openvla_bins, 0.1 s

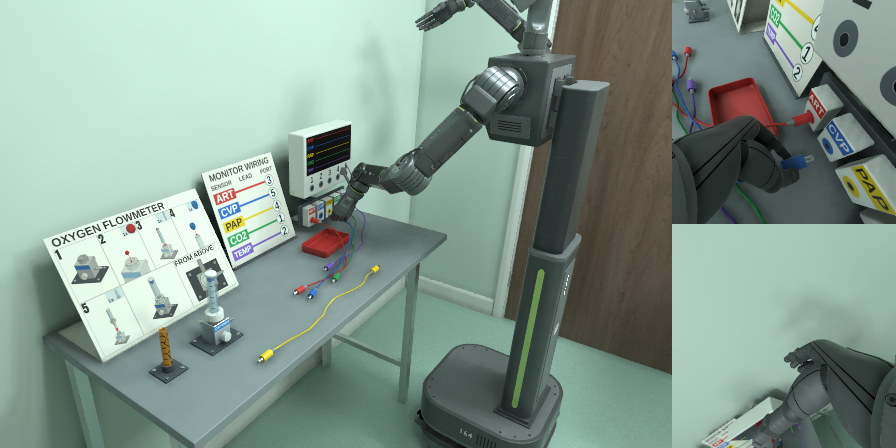R 326 -751 1799, -78 51 -36, -40 3 92, 81, tips 13 -10 103, 18 89 104, 3 90 105, -11 90 102, -24 88 86. L -2 -25 1761, -23 47 86, 54 -67 51, 6, tips 13 -25 104, 13 -49 105, 5 -38 53, -9 -36 47, -18 -35 43. Base. Camera 736, 1 -92 -40

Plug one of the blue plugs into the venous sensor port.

128 128 128 128 128 128 255 128 128 128 128 128 128 128 128 128 128 128 128 128 128 128 126 128 129 128 128 128 0 128 128 128 128 128 128 128 128 128 128 128 128 128 128 128 128 128 128
